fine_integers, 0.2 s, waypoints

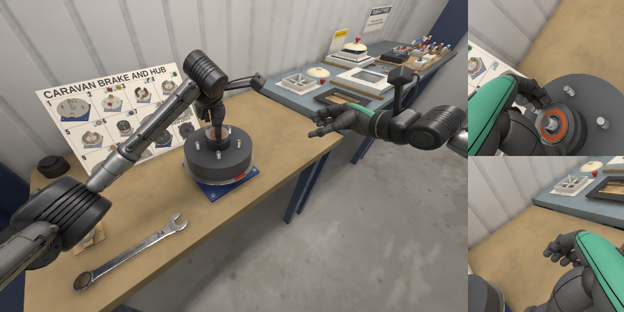R 560 -220 208, 31 75 -58, 92 -39 -1, 75, tips 15 2 125, 21 91 125, 4 92 126, -12 92 122, -28 93 108. L 587 48 174, 1 0 -100, -99 -13 -1, 60, tips 15 -9 125, 24 -84 126, 6 -85 125, -10 -39 63, -22 -39 57. Base. Head 0 36. Camera 149 0 484, 72 0 -69, 0 -100 0
56017,-22030,20802,-20108,-13276,-10296,7457,1511,207,12479,2117,9133,12536,435,9195,12560,-1233,9221,12172,-2776,9313,10781,58698,4781,17352,-23557,20699,-99,5996,1543,-926,12458,2358,-8392,12558,615,-8451,12530,-1009,-3921,6305,-2171,-3909,5692,0,0,0,-13,6199

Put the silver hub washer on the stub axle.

56015,-22022,20802,-20109,-13277,-10296,7455,1518,219,12482,2155,9177,12538,431,9180,12559,-1236,9257,12174,-2785,9324,10808,58715,4767,17439,-23555,20702,-103,5943,1457,-946,12460,2361,-8367,12558,618,-8449,12531,-1012,-3973,6513,-2114,-3910,5875,4,0,0,-16,6198
